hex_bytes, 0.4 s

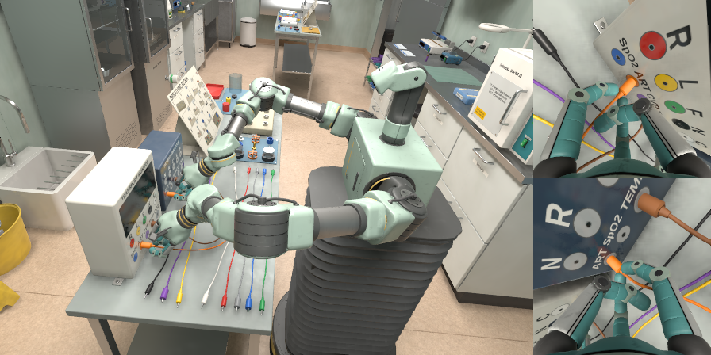R -256 707 868, -66 75 6, 74 67 -6, 15, tips 0 28 102, 8 2 144, -10 2 144. L -271 704 631, -67 74 5, -74 -67 5, 23, tips 0 -29 103, 13 -7 144, -14 -7 145. Base. Camera 1614, 4 58 81, 100 -7 0

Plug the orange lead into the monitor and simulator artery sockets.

7FF8017FB800800800FF3800800800800800800800800800800800800800800800D1F8008008007A982C8228548268167FC801801
